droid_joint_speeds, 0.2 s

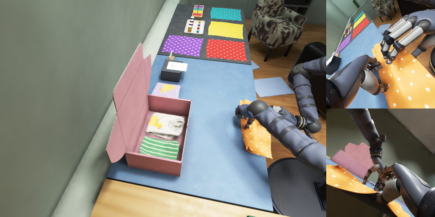R joints 39 27 -102 110 -67 -94 102, 466 -36 842, 90 4 -43, 43 2 90, 57, tips 15 11 124, 21 83 125, 4 83 125, -12 83 121, -28 84 110. L joints 72 18 -86 75 97 -55 -42, 545 -36 817, 0 2 -100, -1 100 2, 50, tips 15 -14 124, 21 -79 125, 4 -80 125, -12 -80 122, -28 -82 109. Torso joints 652. Base. Camera 812 648 1588, 14 -66 -73, -98 -19 -1

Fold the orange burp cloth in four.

[-0.02, 0.00, -0.01, -0.02, -0.03, -0.01, 0.02, 0.49, 0.000, 0.014, 0.000, 0.000, -0.021, 0.000, 0.000, -0.021, 0.000, 0.000, -0.021, 0.000, 0.000, -0.017, -0.001, 0.00, 0.00, 0.00, 0.00, 0.00, 0.00, 0.00, 0.47, 0.000, 0.000, 0.000, 0.000, 0.000, 0.000, 0.000, 0.000, 0.000, 0.000, 0.000, 0.000, 0.000, 0.000, 0.000, 0.000, 0.000, 0.000, 0.00]
